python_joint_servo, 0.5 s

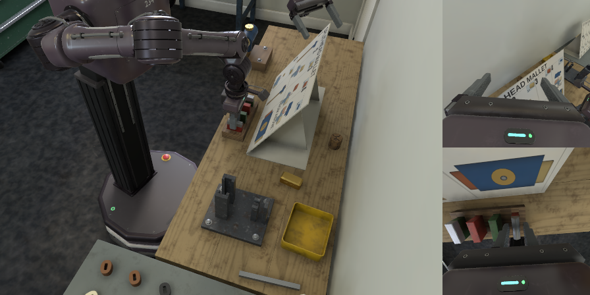R joints 108 -9 -118 93 -58 16 -4, 388 96 62, 0 0 -100, 27 -96 0, 30. L joints -19 65 47 120 -61 3 -104, 517 362 310, 80 -40 -45, -47 -88 -4, 110. Torso joints 699. Base. Camera 821 -603 878, -38 54 -75, 82 57 0
right.servo_j([1.888, -0.152, -2.060, 1.617, -1.015, 0.288, -0.066])
right.gripper.move(0.030)
left.servo_j([-0.325, 1.134, 0.812, 2.094, -1.070, 0.060, -1.814])
left.gripper.move(0.110)
torso.move(0.699)
base.move(0.000, 0.000, 0.000)

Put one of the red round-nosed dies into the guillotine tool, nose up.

right.servo_j([1.867, -0.161, -2.075, 1.606, -1.006, 0.270, -0.066])
right.gripper.move(0.007)
